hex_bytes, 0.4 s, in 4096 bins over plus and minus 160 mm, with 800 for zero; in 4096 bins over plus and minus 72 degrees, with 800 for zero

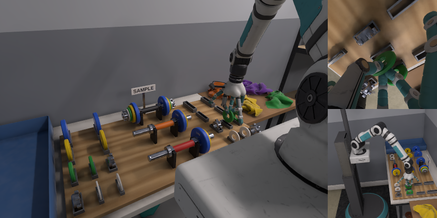R 317 454 781, 0 100 0, 88 0 47, 7, tips 0 -10 146, 99 -32 139, 6 10 146, -6 10 145, -101 -33 139. Base. Camera 561, 1 50 87, 100 -1 0

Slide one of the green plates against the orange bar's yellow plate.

9095105F9800800800E568008008007B881282D80D7F88127F27FF80083981981F800800800
